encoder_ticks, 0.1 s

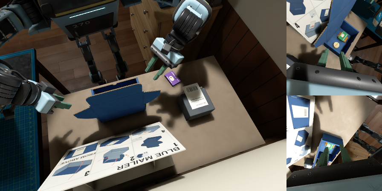R joints 141 36 -91 72 -61 96 -78, 586 -198 199, -6 31 -95, -88 -47 -10, 35. L joints 127 41 -71 84 111 -79 -23, 599 145 201, 15 -60 -79, -94 -33 7, 35. Torso joints 342. Base. Camera 888 -14 735, -37 15 -92, 39 92 0
3654,2453,1018,2864,1350,3141,1160,35,3491,2509,1235,3003,3312,1147,1786,35,342,0,0,2048

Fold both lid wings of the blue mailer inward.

3650,2439,1019,2824,1362,3125,1241,34,3469,2441,1266,2816,3355,1073,1550,35,342,0,0,2048
